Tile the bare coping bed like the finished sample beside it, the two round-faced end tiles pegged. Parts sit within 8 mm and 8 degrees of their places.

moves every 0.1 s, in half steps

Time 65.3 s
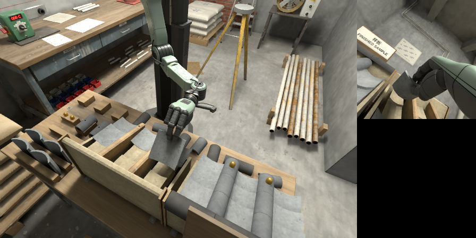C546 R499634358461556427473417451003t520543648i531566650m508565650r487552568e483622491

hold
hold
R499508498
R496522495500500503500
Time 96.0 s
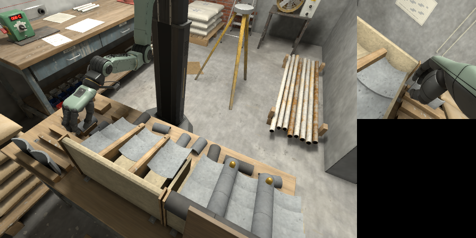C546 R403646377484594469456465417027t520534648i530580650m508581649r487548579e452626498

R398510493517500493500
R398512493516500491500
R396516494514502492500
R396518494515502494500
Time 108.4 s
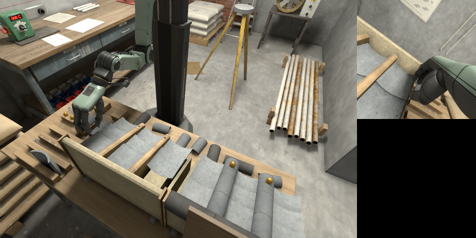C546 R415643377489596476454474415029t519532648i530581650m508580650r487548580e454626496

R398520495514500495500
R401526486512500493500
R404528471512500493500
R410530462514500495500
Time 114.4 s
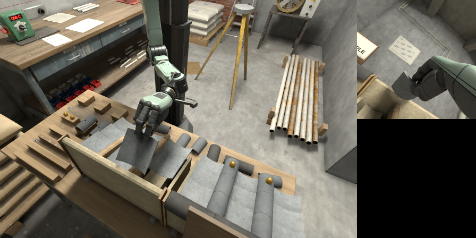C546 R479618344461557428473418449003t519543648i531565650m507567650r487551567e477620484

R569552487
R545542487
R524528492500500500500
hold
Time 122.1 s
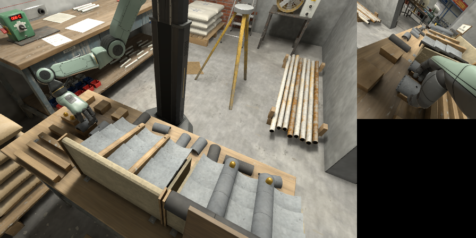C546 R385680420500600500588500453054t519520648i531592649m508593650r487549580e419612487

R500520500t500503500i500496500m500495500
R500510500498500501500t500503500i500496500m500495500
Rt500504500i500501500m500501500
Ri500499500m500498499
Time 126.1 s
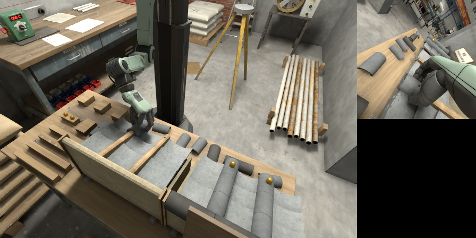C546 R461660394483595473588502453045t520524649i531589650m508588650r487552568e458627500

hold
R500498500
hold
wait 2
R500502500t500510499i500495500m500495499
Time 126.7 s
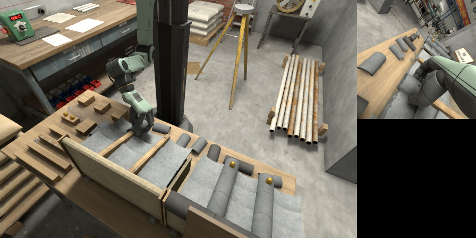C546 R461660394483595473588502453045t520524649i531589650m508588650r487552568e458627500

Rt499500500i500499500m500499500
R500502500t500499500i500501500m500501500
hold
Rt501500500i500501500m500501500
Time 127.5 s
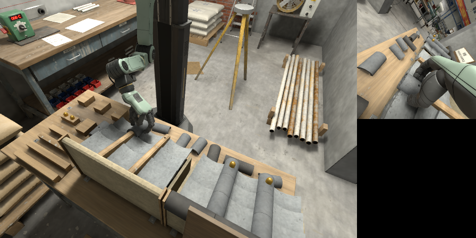C546 R461660394483595473588502453058t520518649i531595650m508595650r487552568e458627500

Rt500499500i500499500m500500499r500498506
R501494502t500498500i500502500m500502500r500497508
R502486503t500495500i500505500m500505500r500498508
R501468509502500499500r500499506
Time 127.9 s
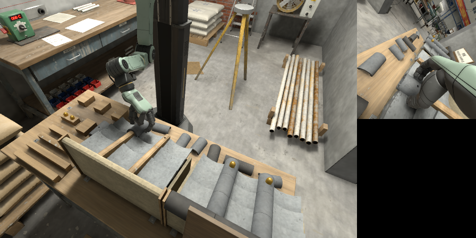C546 R461658395484595473588502453065t520514649i531598650m508598650r487548577e458627500

R499452516503500498500
R475454523506500495500
R440468534508500494500
R416484541510500493500
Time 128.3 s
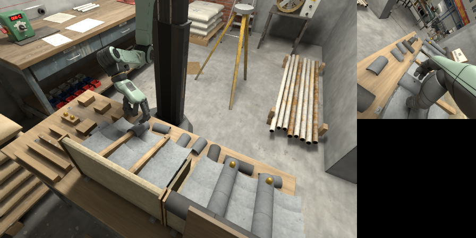C546 R456650400486596476588501453068t520513649i531600650m508600650r487548579e455627499

R406498544512500493500
R400506543512500493500
R399512541511500495500
R400516536512500493500
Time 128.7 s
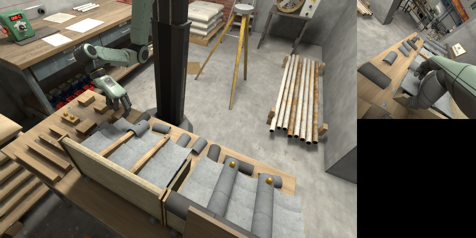C546 R432651410492599485588500453068t520513649i531600650m508600650r487548579e448626498

R398522530514500495500
R400534519514500495500
R406548504514502495500
R429558487514502495500
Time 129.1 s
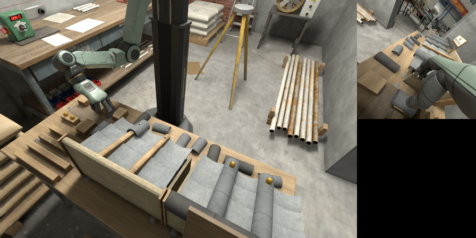C546 R411660414498600495588500452068t520513649i531600650m508600650r487548579e437622493

R458568473512500496500
R477566472508500497500
R485554483
R491536494
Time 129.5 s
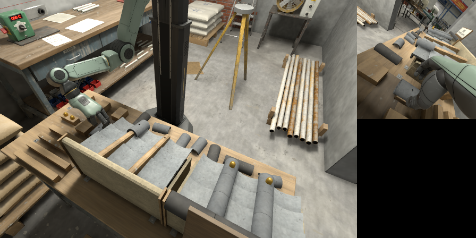C546 R407673409501600500588500453068t520513649i531600650m508600650r487548579e431617486

R496516498
hold
hold
hold
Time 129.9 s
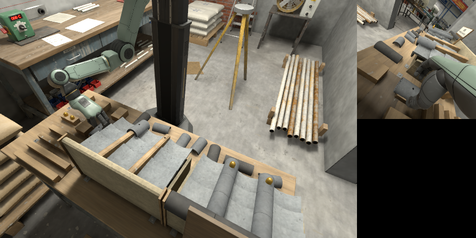C546 R406674409500600500588500453068t520513649i531600650m508600650r487548579e431617486

R501510502t500504500i500497500m500497500
R501522502t500506500i500495500m500495500
R500532500i500495500m500495500
R500534500t500504500i500495500m500495500
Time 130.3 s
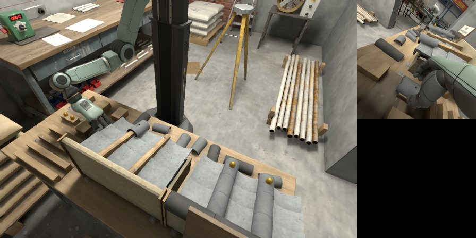C546 R406679409500600500588500453058t520518649i531595650m508595650r487548579e431617486

R500528500501500502500t500504500i500495500m500495500
R500518500t500504500i500495500m500495500
R500508500t500504500i500495500m500495500
Rt500504500i500495500m500495500
Rt500503499i500498499m500498499
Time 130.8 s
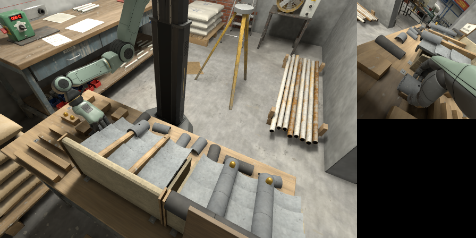C546 R406683409499600500588501453048t520521649i531589650m508589650r487548579e431617485

Rt500511498i499496499m500496498r500501498
R500502500t501519497i499493499m500493498r500500496
Rt501519497i499492499m500492498
R500500500t501520497i499490499m499490498r500500497
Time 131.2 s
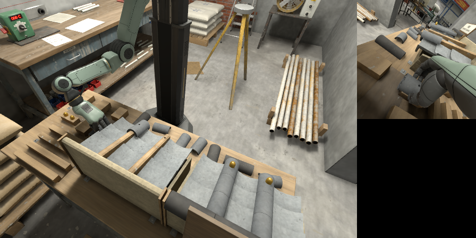C546 R406683409499600500588501453046t520523649i531588650m508589650r487548575e431617486

R500494500t501519496r500500497
R500484500r500500497
R501460502497500500500i499490498m500490497r500501497
R504438505496500501500r500501497
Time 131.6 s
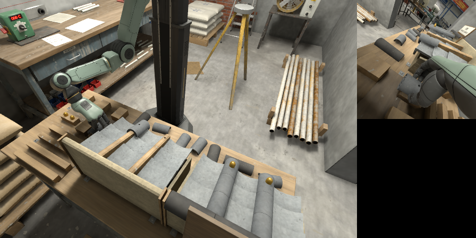C546 R406677409499600499588500453046t520523649i530588650m508588650r487549571e431617486

R511420512495500504500
R525412517495500504500r500501497
R549420516492500503500
R573436511492500503500
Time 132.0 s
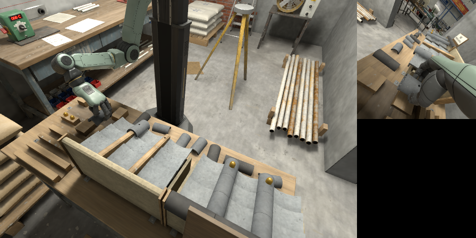C546 R414659412496600493588500452046t519523649i530588650m508588650r487550568e436621492

R590450501494500502500t502520496r500502499
R597460491494500502500
R600470484494500502500
R601478479492498503500
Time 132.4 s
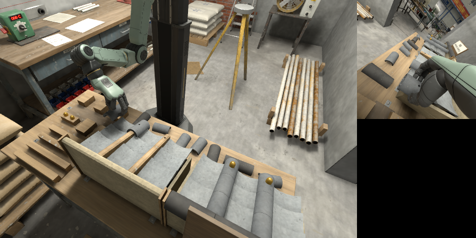C546 R433651411493599489588500452046t520523649i530588650m508588650r487552567e446625497

R601482476491498501500
R600486474493500500500
R598490468492500503500
R597496464492500503500
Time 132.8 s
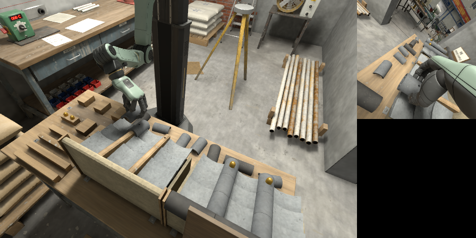C546 R457648403490598483588501452046t520523649i530588650m508588650r487552567e454626498

R597500459492500503500
R592506453492500503500
R587512446491500501500
R582516440493500500500
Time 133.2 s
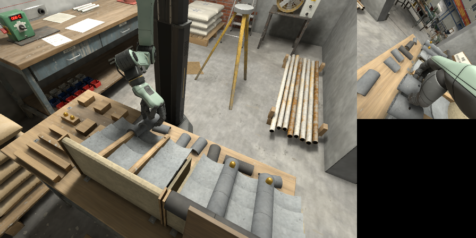C546 R477650393487597478588501452046t520523649i530588650m508588650r487552567e460626495

R574520436492500503500
R567522436492498503500
R552520449
R534516468497500500500
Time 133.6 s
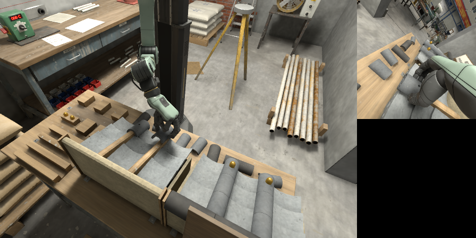C546 R491654381486596475588501453046t520523649i530588650m508588650r487552567e465623487

R515510484
hold
hold
hold
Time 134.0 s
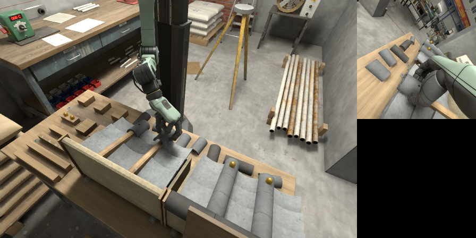C546 R492655379486596475588501453046t520523649i530588650m508588650r487552567e465623486

R498504497501500502500
R498510494504500502500
R498516494
R496518495
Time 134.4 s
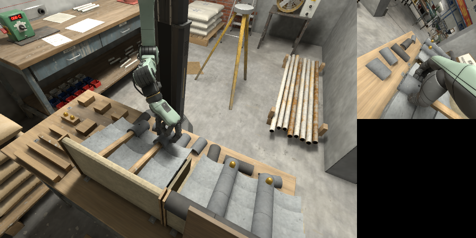C546 R492658378485596476588502453046t520523649i530588650m508588650r487552567e466622485

R498514497
R499508498
R500504500
hold
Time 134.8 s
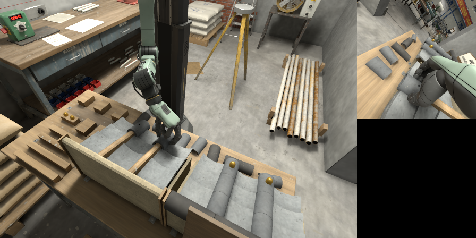C546 R491660378485596476588502453046t520523649i530588650m508588650r487552567e465622485

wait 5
R501498502
hold
hold
R498498501
Rt501515497i500493498m500493498
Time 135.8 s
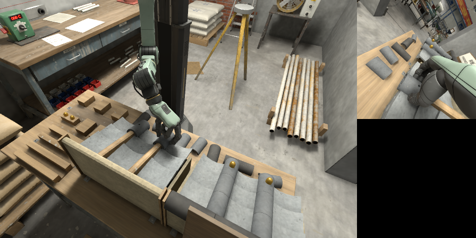C546 R491660378485596476588502453046t520523649i530588650m508588650r487552567e465622485

R499500498t500505499i500497499m500498499
R499502498t500499500i500501500m500501500
hold
Ri500501500m500501500
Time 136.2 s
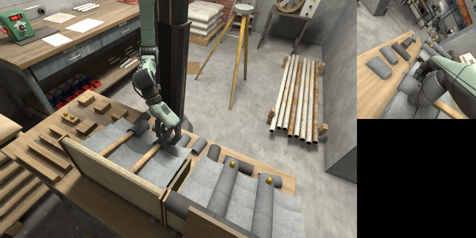C546 R491660378485596476588502453049t520521649i531589650m508590650r487552567e465622485

Rt500499500i500501500m500501500
Rt500497500i500503500m500503500
Rt500496500i500505500m500504500r500498503
Ri500504500r500497507
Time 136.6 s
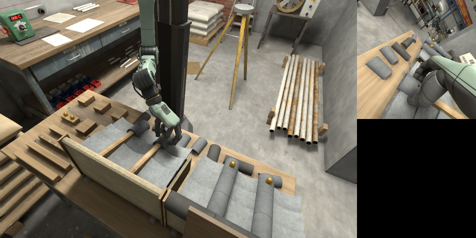C546 R491660378485596476588502453056t520518649i531593650m508593650r487551569e465622485

Rt500502500i500499500m500499500r500497512
R502494503t500507500i500495500m500495500
R504484505m500495500
R504464509t500505500i500495500m500495500r500500501
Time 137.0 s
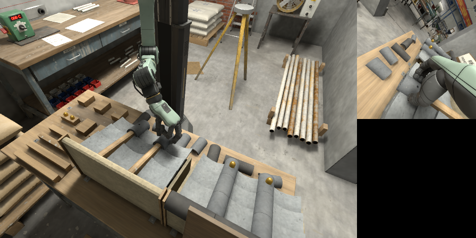C546 R492658379485596476588502453046t520523649i531589650m508589650r487548580e465622485

R506446515t500501500i500499500m500499500
R485448523500508500500t500506499i500497500m500497499r500500498
R452466533500516497500t499500500i500499500m500499500r500500499
R424482538501524494500t499500500r500500501
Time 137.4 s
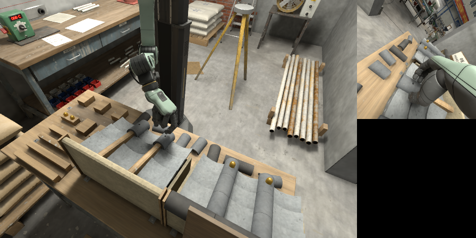C546 R485648384485596477584501446041t520526649i531587650m508586650r487548579e464623488

R407490543502530493500t500507499i500496499m500496499r500500499
R402496542504534495500t500501500i500499500m500499500r500500501
R402500542502534496500t500499500
R402504542502534496500r500500501
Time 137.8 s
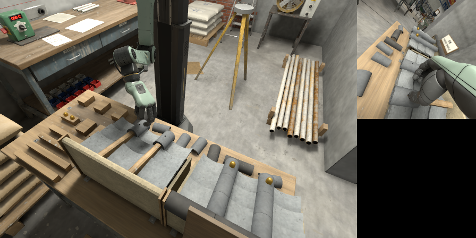C546 R464647394484597482568497426038t519528648i531585650m508585650r487548580e460627499

R401508540502534496500
R399512539502534496500
R399514539502534496500
R398516537500534497500
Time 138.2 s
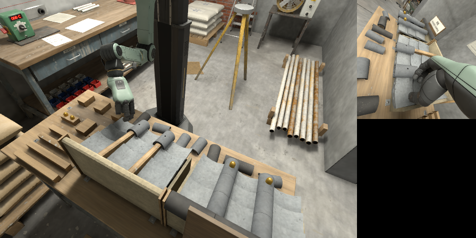C546 R445649402485598487549496413039t519527648i531585650m508585650r487548580e457629508

R400522536501536494500
R400524536501536494500
R400528536502534496500
R400530533502534496500
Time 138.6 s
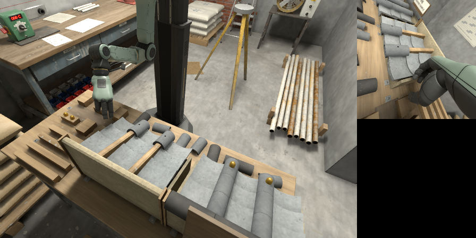C546 R420655411487599491522494403039t519527648i531585650m508585650r487548580e456630514

R399532531502536493500
R399534531502536493500
R399534531502536493500
R401536530502534493500
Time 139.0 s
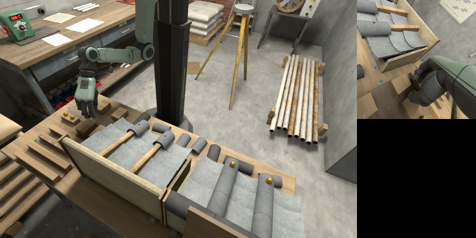C546 R398662418492600496494495400039t519527648i531585650m508585650r487548580e454629514

R401536530504534495500
R401536530504536495500
R400538529502536493500
R401538528501534494500
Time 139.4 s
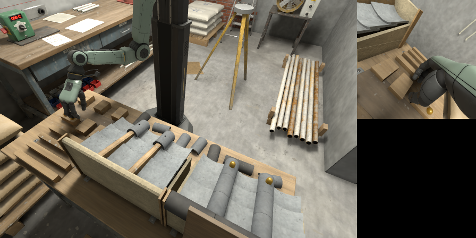C546 R377670425498600499468498405039t519527648i531585650m508585650r487548580e448628512

R407536528502532496500
R423528524503526498500
R446520517502516499500
R470512510500508500500
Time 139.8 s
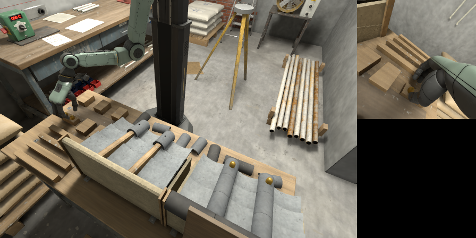C546 R362676429501600500453501412039t519527648i531585650m508585650r487548580e441627509

hold
R497500500
hold
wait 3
R502500499
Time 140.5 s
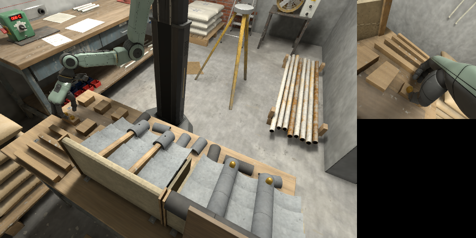C546 R362676429500600500453500412039t519527648i531585650m508585650r487548580e440627509

hold
R499500498
hold
R500500500
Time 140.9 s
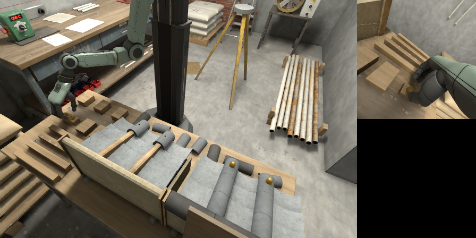C546 R362676429500600500453500412039t519527648i531585650m508585650r487548580e440627509

R501504502t500502500i500498500m500498500
R501512502t500505500i500495500m500495500
R501520502
R500528500t500504500i500495500m500495500
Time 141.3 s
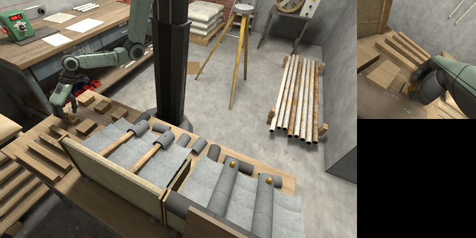C546 R362680429500600500453500412030t519531648i531581650m508581650r487548580e441627509

R500528500t500503500i500495500m500495500
R500522500t500503500i500495500m500495500
R500514500t500504500i500495500m500495500
Rt500504500i500495500m500495500
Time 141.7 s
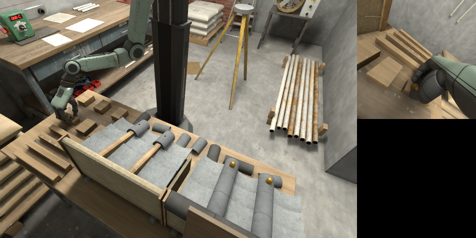C546 R362684429500600500453500412020t520535649i531575650m508574650r487548580e441627509

Rt500504500i500495500m500495500
Rt500504500i500495500m500495500
Rt500499500i500495500m500500499
Rt500502500i500499500m500499500
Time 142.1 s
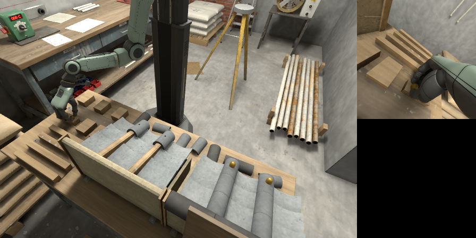C546 R362684429500600500453500412016t519535649i531570650m508572650r487548580e441627509

Rt500507498i499498499m500496499r500500499
Rt501512497i499497498m499494498r500500496
hold
R498498501i499495499r500500496
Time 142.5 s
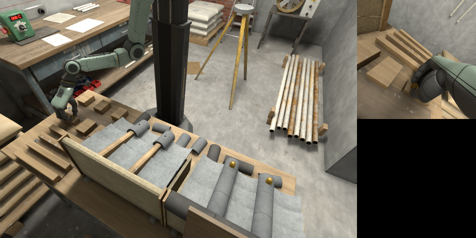C546 R362684429500600500453500412013t520538649i531570650m508571650r487548576e441627509

R498488501m500495498r500500497
R500470500r500500497
R502448499r500500497
R510432497r500501497
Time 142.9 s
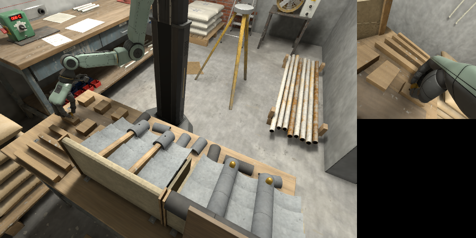C546 R362675429500600500453500412013t520538649i531569650m508571650r487549572e441627509

R537432490497500502500t500511497m500494498r500501497
R567444483495500504500t500512497i499495498r500501497
R590458477495500504500t501513496i499494497m500493497
R598466471492500503500i499494498r500501498
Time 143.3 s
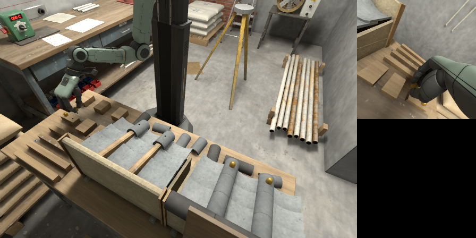C546 R377664425497600496453495412013t520538648i531569650m508571650r487550569e448629512

R600470471492500503500r500502499
R600472471492500503500
R601474469492500503500t500513497
R601476469492500503500
